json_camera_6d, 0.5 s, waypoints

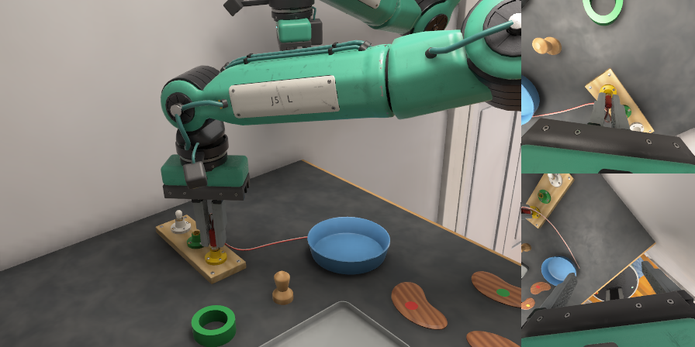R 56 -135 877, 6 90 44, -2 -44 90, 110. L -68 91 769, 6 90 43, -98 -2 18, 11. Camera 1307, -6 -90 -44
{"right": {"position": [0.056, -0.135, 0.877], "rotation": [-0.998, 0.065, 0.009, -0.020, -0.441, 0.897], "gripper": 0.110}, "left": {"position": [-0.068, 0.091, 0.769], "rotation": [-0.173, 0.437, -0.882, -0.983, -0.019, 0.183], "gripper": 0.011}}

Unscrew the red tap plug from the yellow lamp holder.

{"right": {"position": [0.056, -0.135, 0.877], "rotation": [-0.998, 0.065, 0.009, -0.020, -0.440, 0.898], "gripper": 0.110}, "left": {"position": [-0.069, 0.091, 0.770], "rotation": [0.504, 0.344, -0.792, -0.861, 0.264, -0.434], "gripper": 0.026}}
